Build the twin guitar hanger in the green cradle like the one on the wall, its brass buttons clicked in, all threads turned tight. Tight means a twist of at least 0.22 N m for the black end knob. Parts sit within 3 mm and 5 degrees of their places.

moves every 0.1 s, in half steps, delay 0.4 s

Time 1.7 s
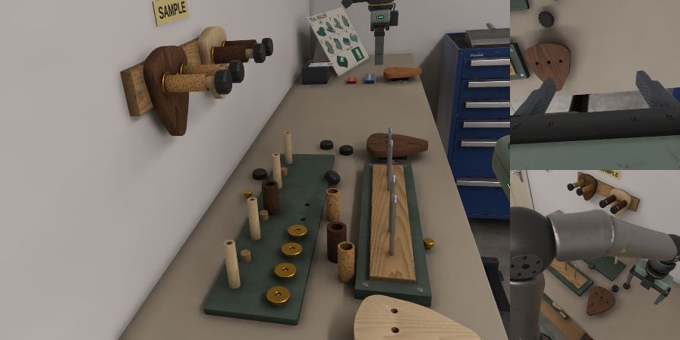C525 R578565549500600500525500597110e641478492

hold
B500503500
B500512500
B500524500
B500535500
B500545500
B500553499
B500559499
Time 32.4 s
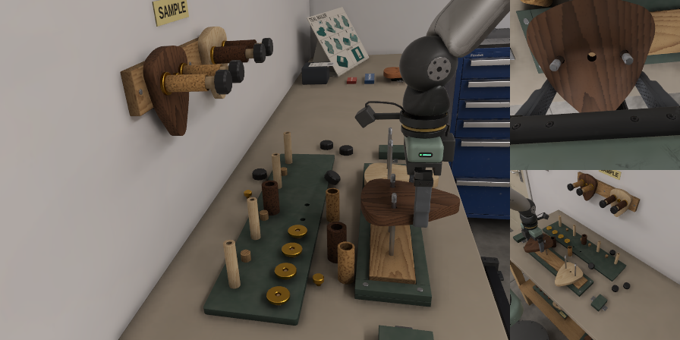C525 R557599405501600500525500597107e619478408

R500520500
R500508500
R500502500
hold
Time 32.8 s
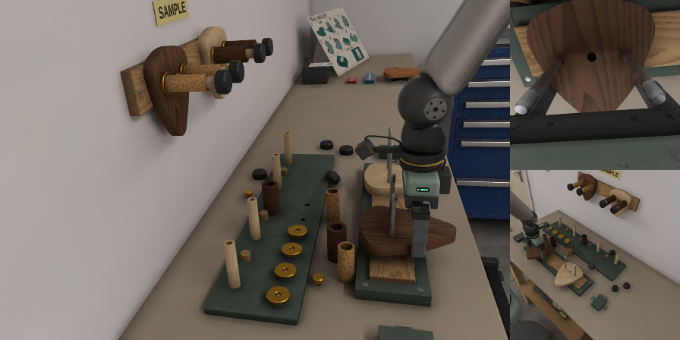C525 R557612405501600500525500597107e610481407

hold
R500500500500500500510
hold
hold
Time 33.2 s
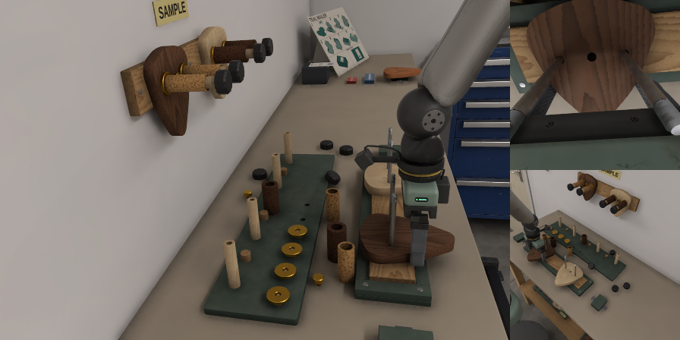C525 R557614405500600500525500597107e609481406

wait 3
R506490498
R514478496
R518472496
R516470494
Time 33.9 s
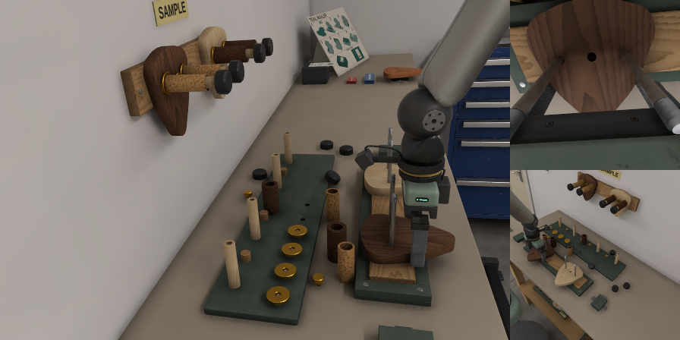C525 R557614405500600500525500597110e609481406

R506452490500502494500
R496432488498502486460
R482418484498502482460
R468410482498500478460
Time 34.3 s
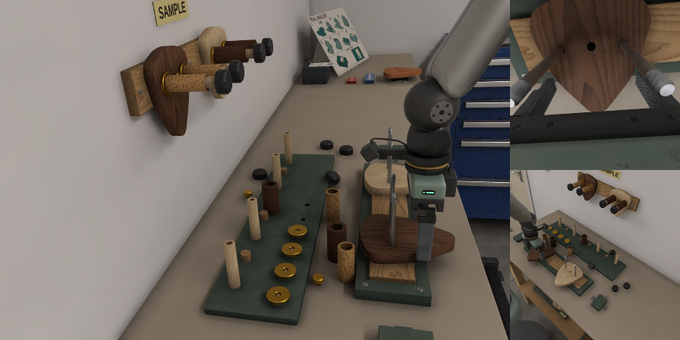C525 R560609404500600500525500597110e616479407

R452416479498496476460
R434434479496492478463
R418472481494488480500
R408508485492486482500
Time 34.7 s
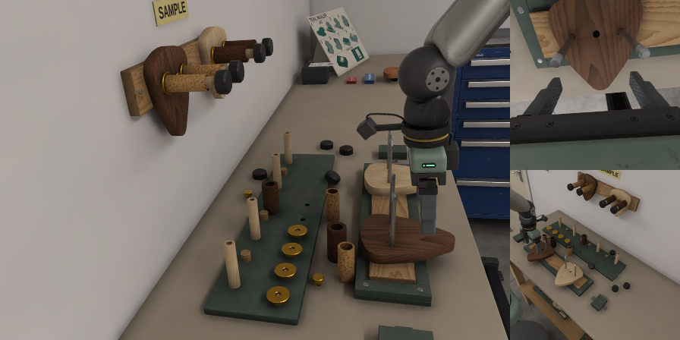C525 R558593401511599499527498596069e621478407

R406540489490488484500
R412558491490490488500
R418568491492494490500
R426574491492498490500
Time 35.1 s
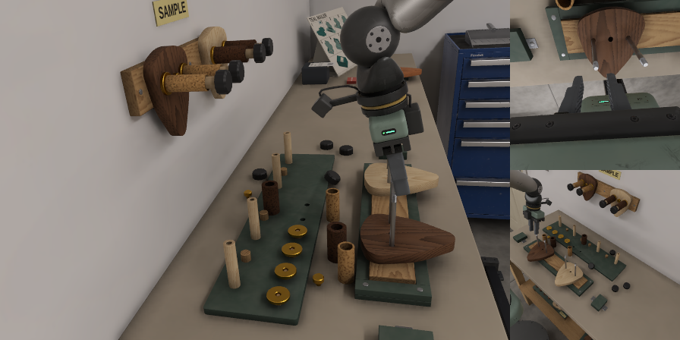C525 R545582397525597498521497598032e609481406

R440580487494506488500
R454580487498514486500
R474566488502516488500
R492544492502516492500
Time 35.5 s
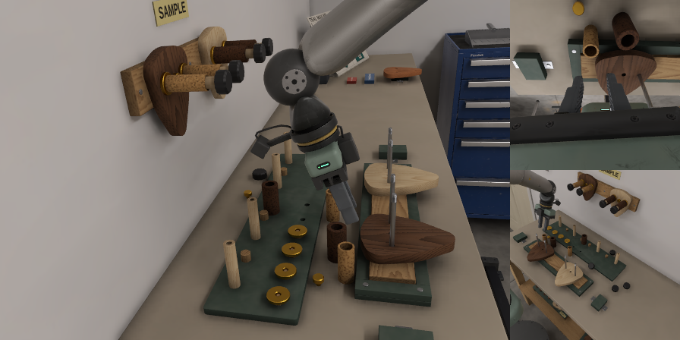C525 R524595394537593494513502599032e579499404

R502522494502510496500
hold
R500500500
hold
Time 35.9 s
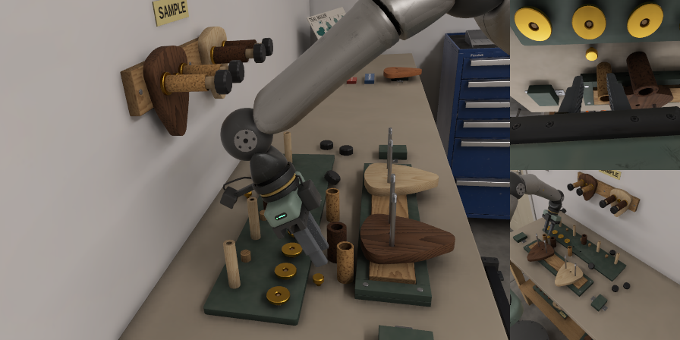C525 R515610391545589489522501597032e566512403

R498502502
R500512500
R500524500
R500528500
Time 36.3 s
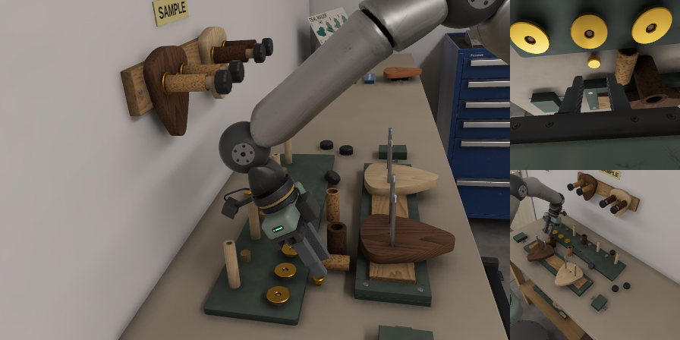C525 R516612391546588488525500597032e566513403

R500524500
R500514500
hold
hold
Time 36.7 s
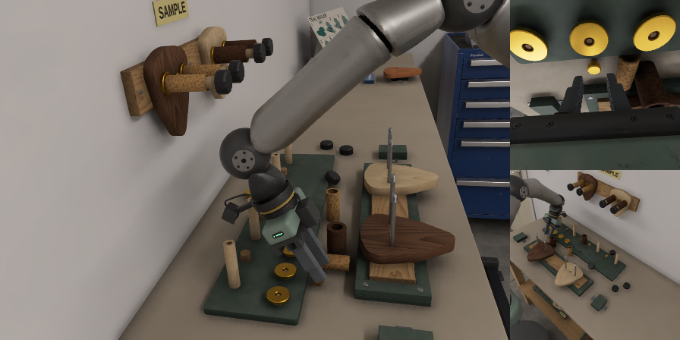C525 R515616391546588488525500597032e564515403

R500500500500500500469
hold
hold
hold
hold
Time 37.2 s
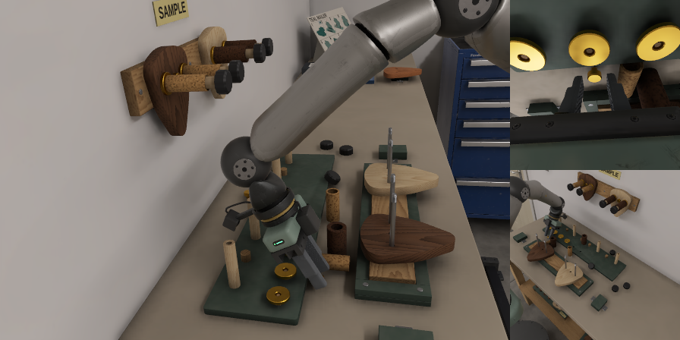C525 R515618391545588488525500597032e564516403

hold
R500488500
R500476502
R502458514500494506500
R506442528502490512500
R523428538504492512500
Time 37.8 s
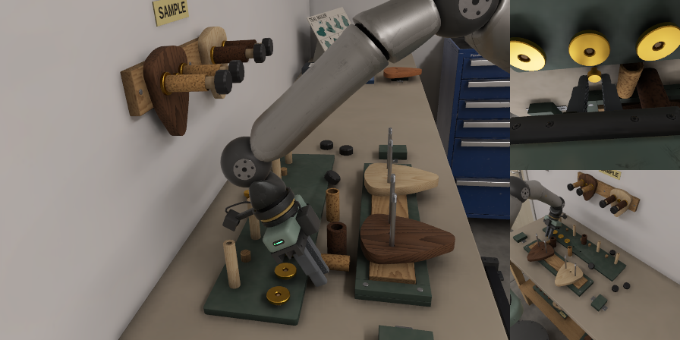C525 R515618391546588488525500597018e564515403

R543428543504494506500
R567448541500500500500
R583476537498506494500
R590502535498506490500
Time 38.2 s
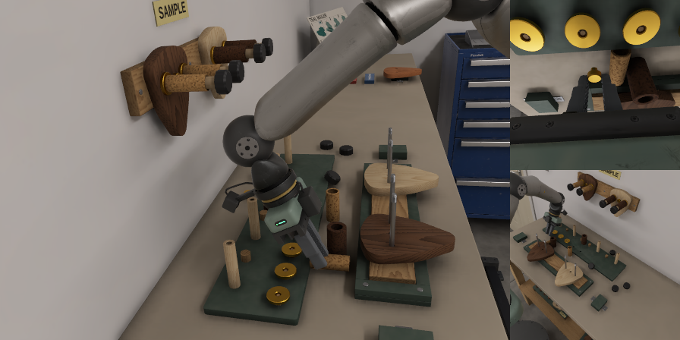C525 R517607395541591491521500598018e572505405

R584518529498506490500
R562522519498506492500
R540516511498504494500
R518510504
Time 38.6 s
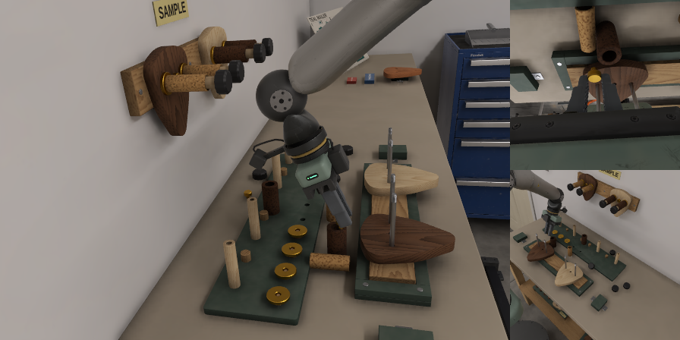C525 R532598404541591491522500598018e584494409

hold
hold
hold
R514500496
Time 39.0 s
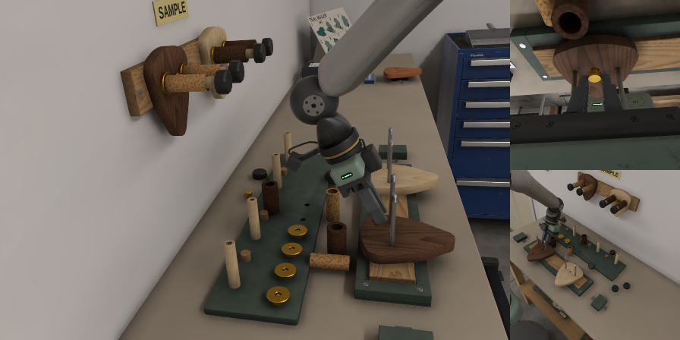C525 R544602408545588488525500597018e587492410

R526504492
R524512492
R514520494
R506520498
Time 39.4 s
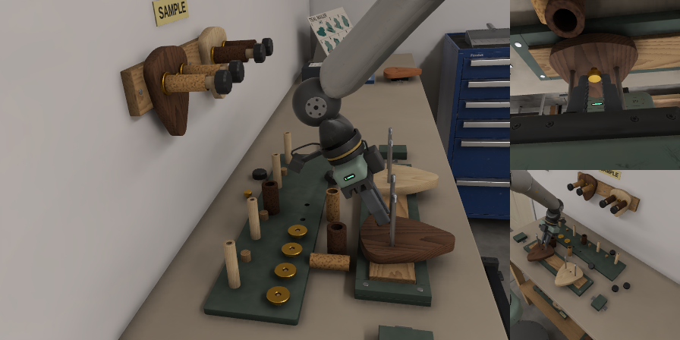C525 R545602408545588488525500597018e587492410

R502514500
R500508500
hold
hold
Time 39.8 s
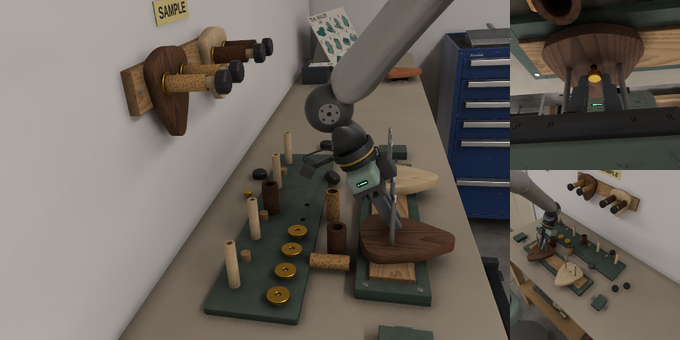C525 R549606407545588488525500597018e588492410

R500512500
R500522500
R500528500e486512492
R500528500
R500526500
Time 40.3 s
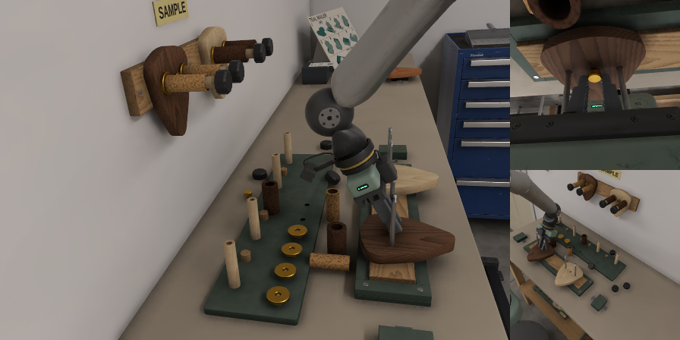C525 R549607407546588488525500597018e587492410

hold
hold
R500512500502500502510
R500502500502500502507
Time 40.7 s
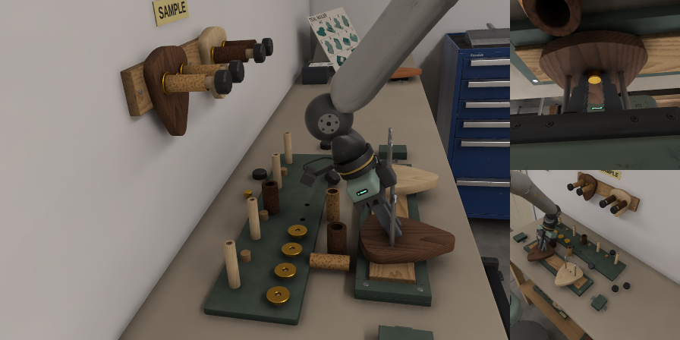C525 R549608407546588488525500597018e586493409

R500498500
hold
hold
R500500500
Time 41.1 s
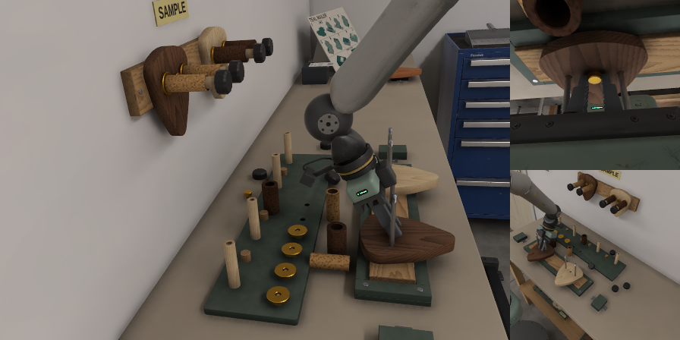C525 R549608407546588488525500597025e586493409

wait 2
R500486500
R500472500500500500475
R502476500
R504490500
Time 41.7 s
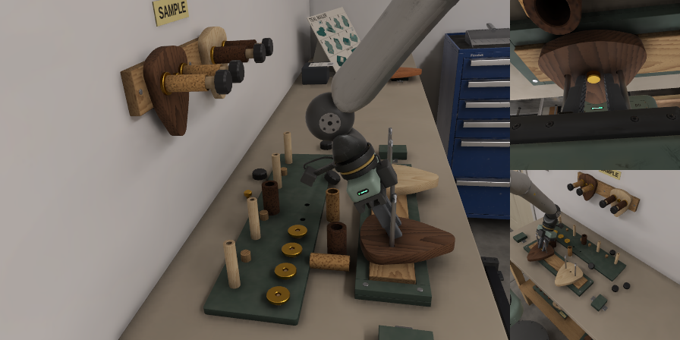C525 R549608407545588489525500597025e587493409

hold
hold
R500506500
R500512500
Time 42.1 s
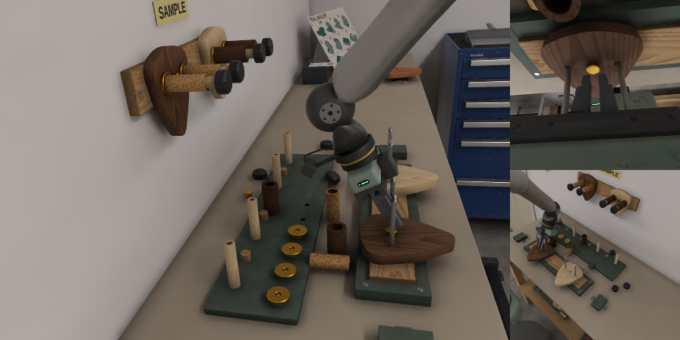C525 R550604407545588489525500597000e589491409

R500518500
R500522500
R500522500
R500528500
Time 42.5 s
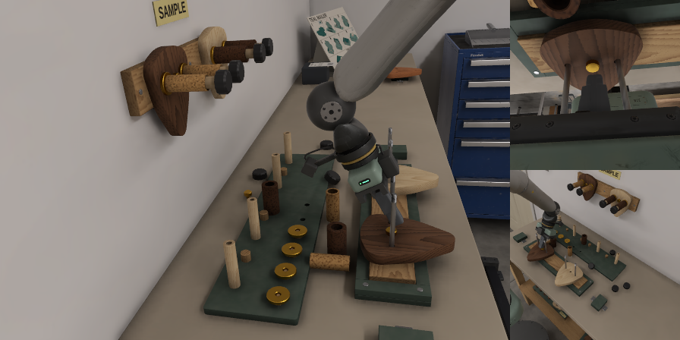C525 R550605407545588489525500597000e589491409

R500530500
hold
hold
R500510500
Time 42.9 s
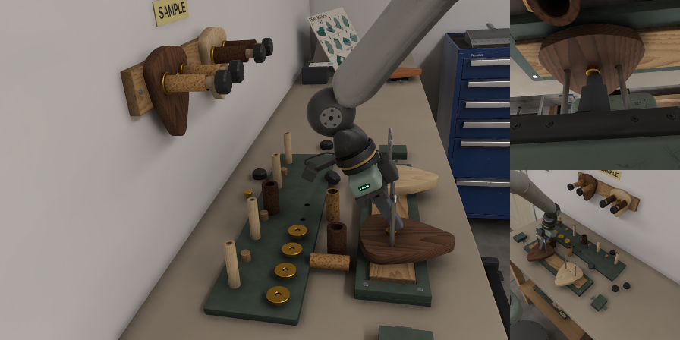C525 R550606407546588488525500597000e587492409

R496490500
R482472504
R464464513500498504500
R448476533498484510500
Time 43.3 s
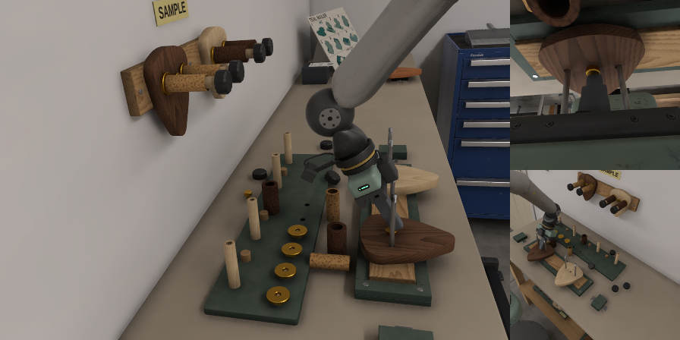C525 R550606407546588488525500597000e587492409

R441492553498466518531
R435500571498454522500
R429504587500446524500
R427506595504442522500
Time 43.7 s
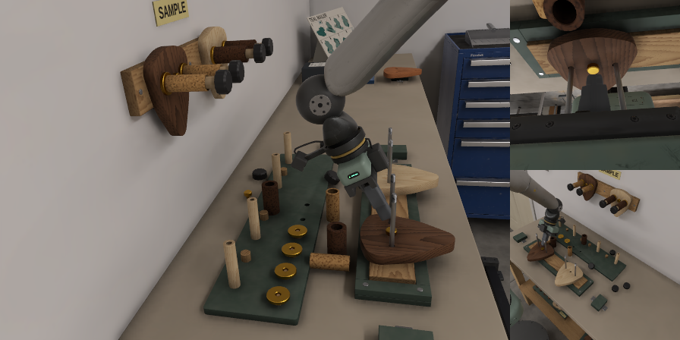C525 R543601410543590490520501598000e588492410

R431508595506440520500
R431512597506436518500
R431514597508432514500
R427516595512428508500
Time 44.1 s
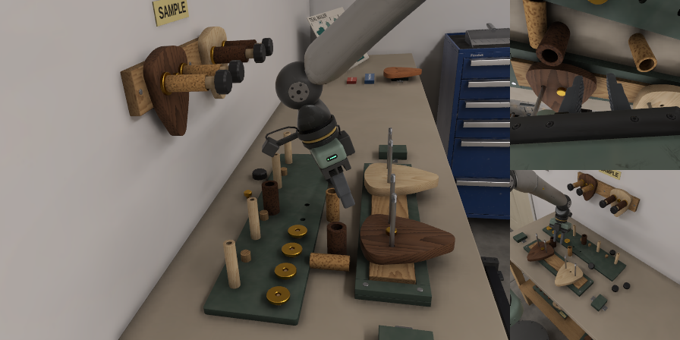C525 R527601428529596504480502598031e584494415

R425520593516424504500
R421524587518418498500
R417526579520416490500
R413526569522422484500
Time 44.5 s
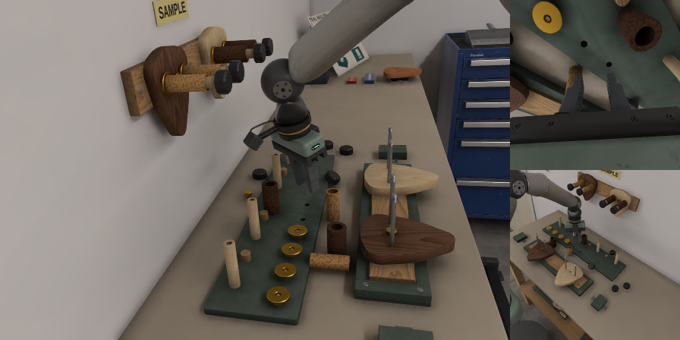C525 R511604449513597520435493575031e579499422

R417524557522434482500
R435516541518456484500
R456510527512476488500
R478504512506490494500
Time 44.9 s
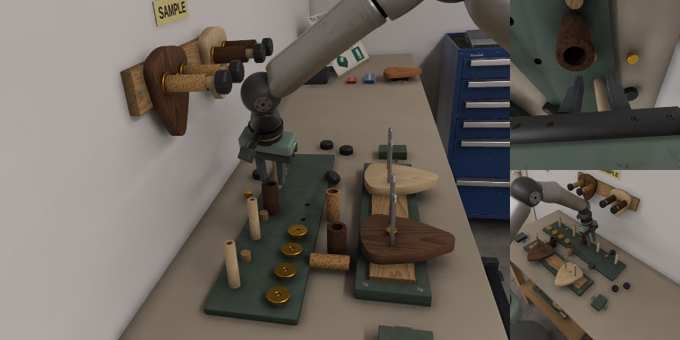C525 R493609467501592538403492523031e569510428

hold
R500500500
hold
hold
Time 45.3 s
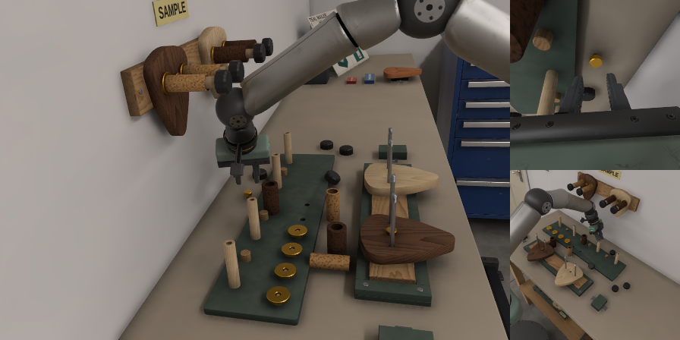C525 R483612474501589547400501500031e562521429

hold
R500514498
R500528498500498500500
R500530500
R500524500
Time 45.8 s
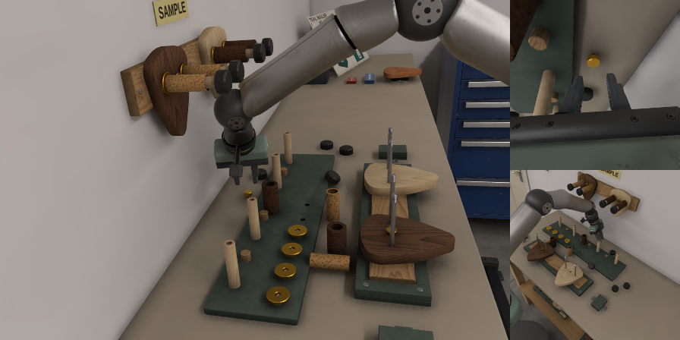C525 R483612474500588547400500500031e562521429

R500514500
hold
hold
R500500498500500500469
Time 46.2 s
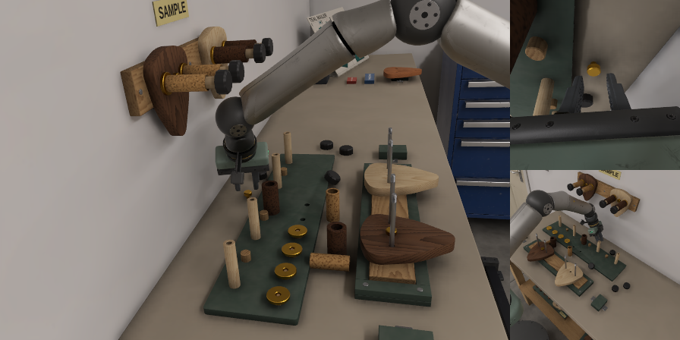C525 R483617473500588547400500499031e561523429

hold
R500500500
hold
hold
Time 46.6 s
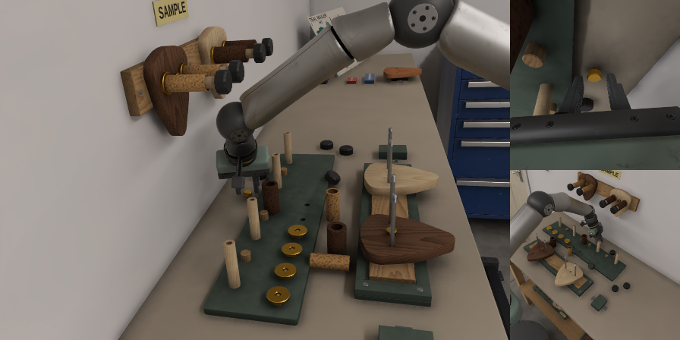C525 R483618473500588547400500499030e561523429

hold
R500490500
R504478498500502502500
R520466490494506504500
R542460481486512504500
R568462475480528506500
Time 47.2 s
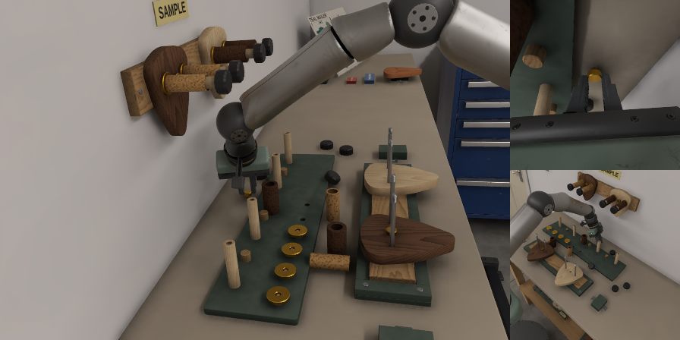C525 R483618473500588547400500499017e561523429

R590472471476546506500
R600480473478560504500
R604484479480568500500
R606486485484574496500
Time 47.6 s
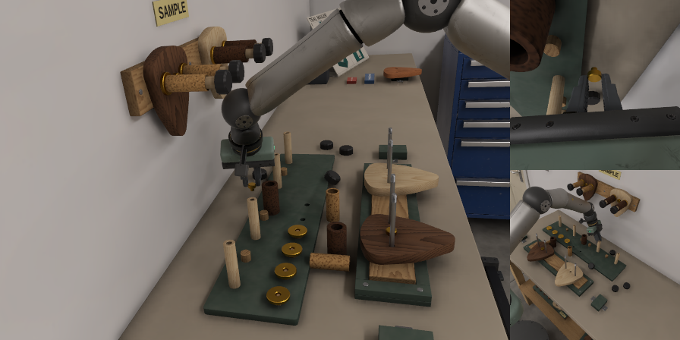C525 R489610470500591541400497507017e569512430

R608488492488578494500
R608490494494580490500
R608488496496580486500
R608488498500580484500
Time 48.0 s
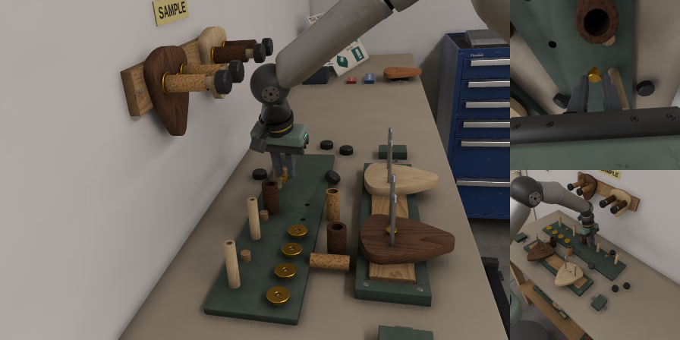C525 R512606465512597523414499551017e580501431

R608490500504580482500
R602490497506578478500
R592492495508572476500
R568496495508554480500
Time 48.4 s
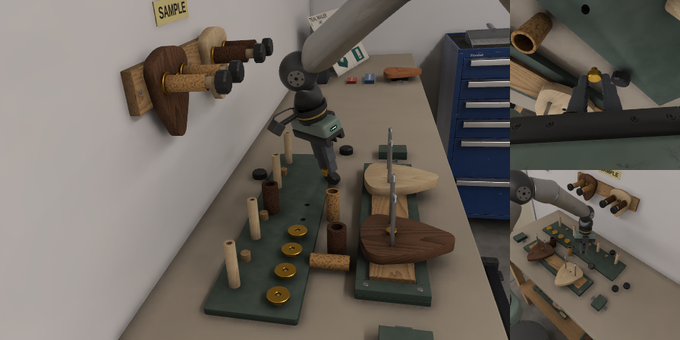C525 R532603464527596508452506587017e586496430

R542498497506536486500
R520500498502518492500
R506500500
hold
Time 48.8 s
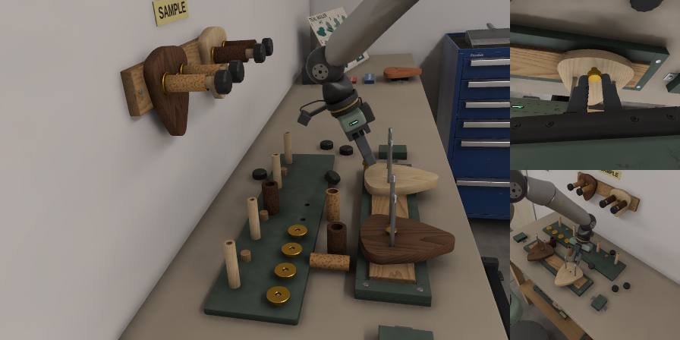C525 R556601464542590492514503599017e591492430

hold
R510506498
R520514494
R518518494
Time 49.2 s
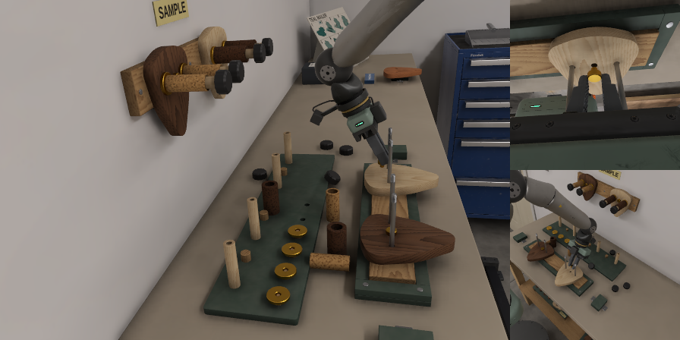C525 R560601463545588488525500597017e591492430

R510522498
R504520500
R502514500
hold
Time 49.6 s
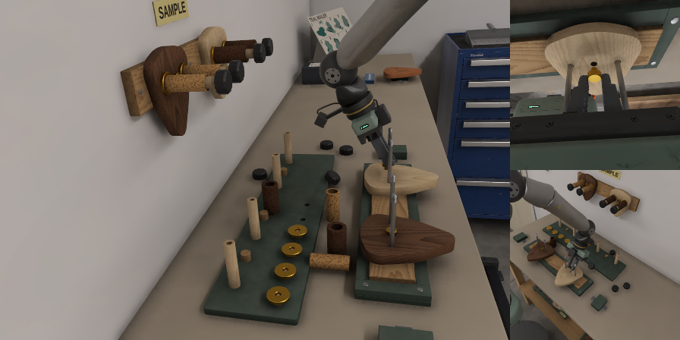C525 R563604462545588488525500597017e592492430

R500506500
hold
hold
R500512500
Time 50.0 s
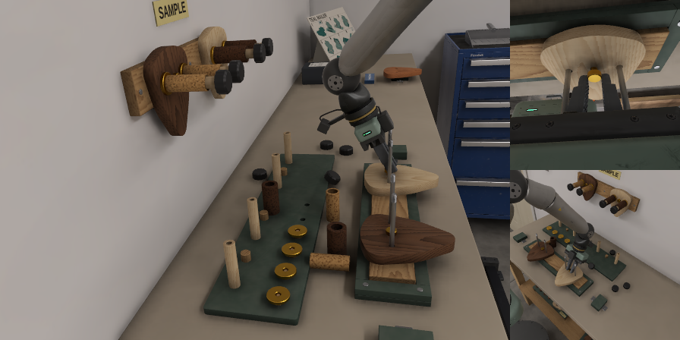C525 R564606462545588488525500597018e591493431

R500522500
R500530500
R500530500e482512500
R500526500
hold
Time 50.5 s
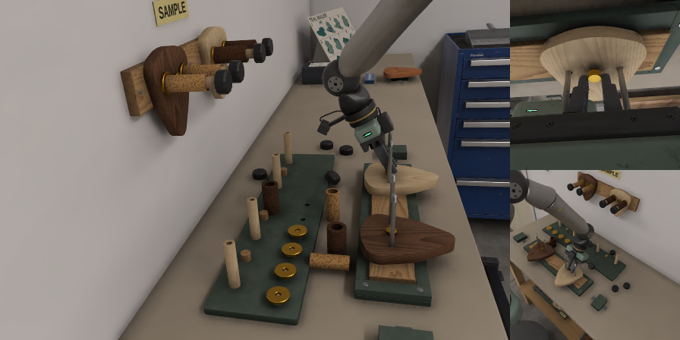C525 R564608462545588488525500597018e590493431

hold
R500514500500500502510
R500502500500500502507
R502500504
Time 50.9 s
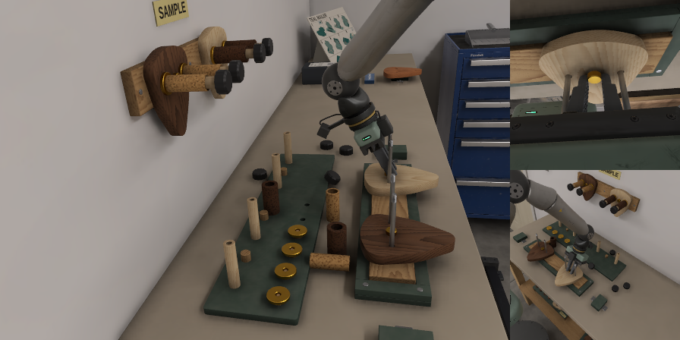C525 R564608462546588488525500597018e588494431

hold
hold
hold
hold
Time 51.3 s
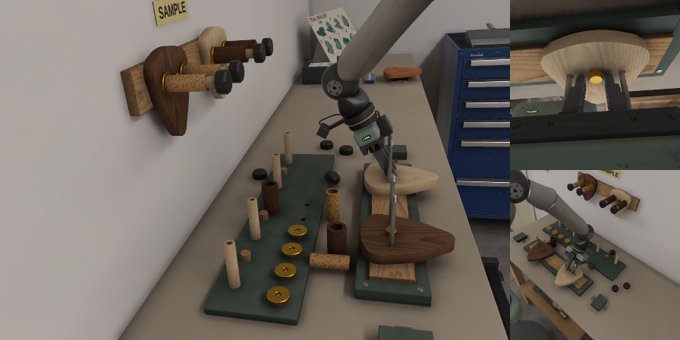C525 R564608462546588488525500597025e589494430

hold
R500486500
R500472500500500500475
R502476498
R502488498
hold
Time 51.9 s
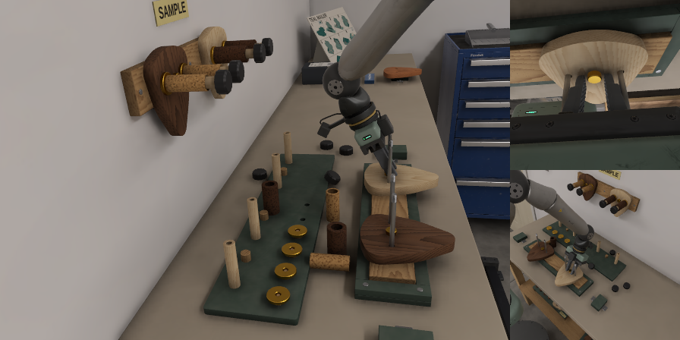C525 R564608462545588488525500597025e590493430

hold
R500506500
R500512500502500500500
R500518500
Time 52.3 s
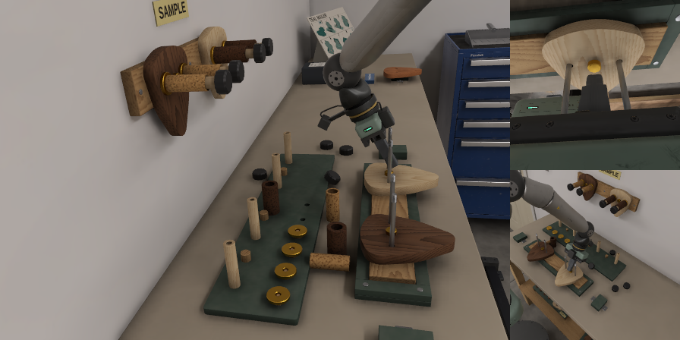C525 R564604462545588488525500597000e592491429

R500522500
R500524500
R500528500
R500530500
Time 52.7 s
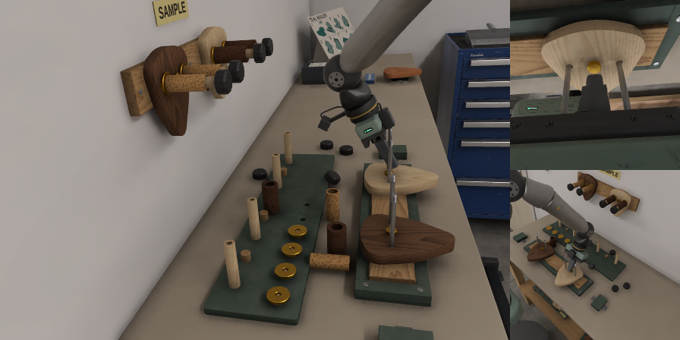C525 R564605462545588489525500597000e591492430

hold
hold
R500510500
R496490502
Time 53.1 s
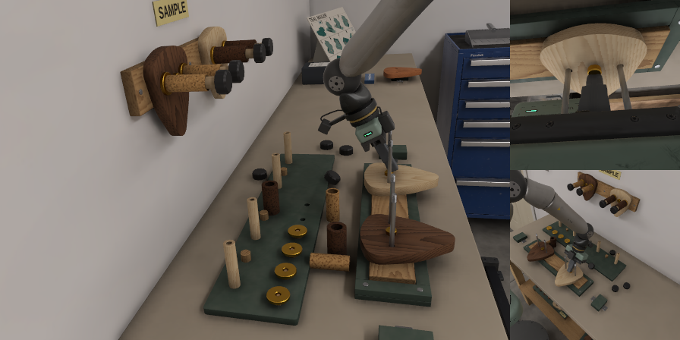C525 R564606462546588489525500597000e590493430

R482472506
R464464505500498502500
R448476485498484506500
R439488461498468510540
